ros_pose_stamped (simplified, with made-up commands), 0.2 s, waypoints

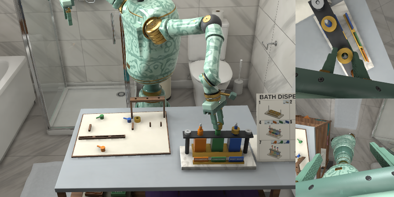R 443 -119 438, 0 0 -100, 0 -100 0, 110. L -3 771 179, -13 25 -96, 89 46 0, 33. Base. Camera 668 1741 1032, -29 -80 -53, -93 36 -3
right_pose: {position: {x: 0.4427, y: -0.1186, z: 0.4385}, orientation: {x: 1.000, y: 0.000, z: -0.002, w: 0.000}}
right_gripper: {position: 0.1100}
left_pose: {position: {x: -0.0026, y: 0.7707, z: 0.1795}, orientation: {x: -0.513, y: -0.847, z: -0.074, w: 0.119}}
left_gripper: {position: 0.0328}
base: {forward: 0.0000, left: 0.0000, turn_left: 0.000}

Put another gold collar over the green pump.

right_pose: {position: {x: 0.4434, y: -0.1192, z: 0.4393}, orientation: {x: 1.000, y: 0.000, z: 0.000, w: 0.000}}
left_pose: {position: {x: -0.0021, y: 0.7708, z: 0.1684}, orientation: {x: -0.513, y: -0.847, z: -0.074, w: 0.119}}
left_gripper: {position: 0.0272}
base: {forward: 0.0004, left: -0.0003, turn_left: 0.000}
